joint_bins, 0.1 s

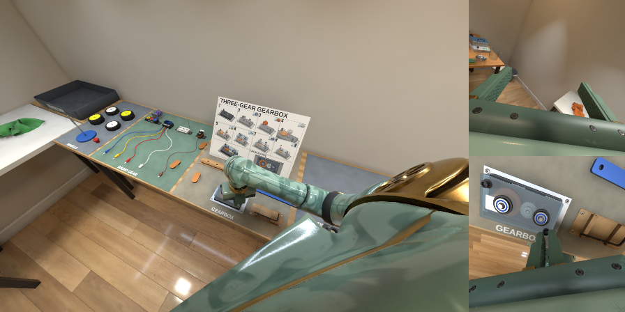R joints 13 29 -34 117 82 -135 -64, 330 -194 62, 0 1 -100, -39 -92 0, 7. L joints 67 24 43 139 109 121 -59, 222 635 610, 32 95 -7, 91 -28 29, 110. Torso joints 427. Base. Head -31 48. Camera 106 -41 640, 57 -34 -75, -52 -85 0

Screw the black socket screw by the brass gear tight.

126 125 131 128 129 124 160 0 128 128 128 128 128 128 128 255 128 128 128 128 128 128
